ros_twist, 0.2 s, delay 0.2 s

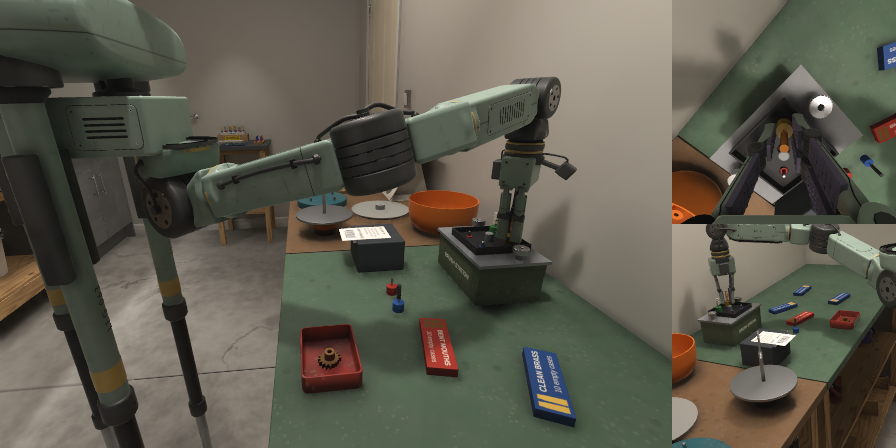R 839 -14 130, 1 -1 -100, -71 -71 0, 20. Base. Camera 431 -610 382, 9 93 -35, 99 -10 -2

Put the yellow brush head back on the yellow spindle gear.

twist: {linear: {x: 0.000, y: 0.004, z: 0.022}, angular: {x: 0.00, y: 0.00, z: 0.00}}
gripper: {position: 0.000}
cmd_vel: {linear: {x: 0.000, y: 0.000}, angular: {z: 0.00}}
